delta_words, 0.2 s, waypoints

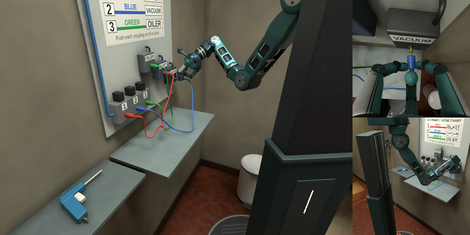R 28 298 1048, -48 85 24, 73 23 65, 20, tips 0 -16 147, 15 9 152, 18 -11 99. Base. Camera 502, -1 45 89, 100 2 0

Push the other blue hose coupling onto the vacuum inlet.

R left 8 up 1 away 4 tipaway 0 close 15t500514492i481489488m500500500 B500500500
